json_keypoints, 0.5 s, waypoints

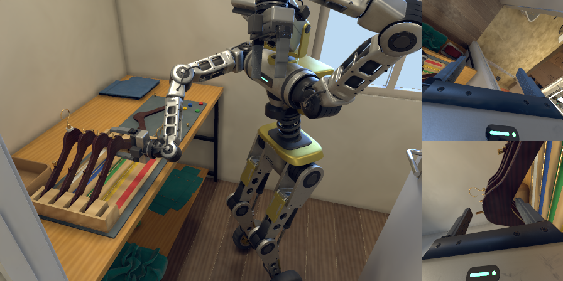R 618 -116 568, 77 -63 0, 0 1 -100, 94. L 301 305 930, 19 35 -92, 12 92 37, 110. Base. Camera 648 823 1166, -32 -77 -56, -92 39 0
{"right": {"points": [524.7, -40.2, 567.9, 617.5, -116.7, 624.6, 617.7, -115.8, 510.4]}, "left": {"points": [279.1, 263.2, 1039.9, 309.4, 364.8, 954.0, 293.5, 245.3, 905.4]}, "base": [0.0, 0.0, 0.000]}

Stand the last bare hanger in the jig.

{"right": {"points": [492.5, -45.0, 583.4, 586.8, -123.6, 632.5, 582.1, -120.0, 521.5]}, "left": {"points": [279.3, 263.3, 1039.9, 309.5, 365.0, 954.0, 293.6, 245.5, 905.3]}}
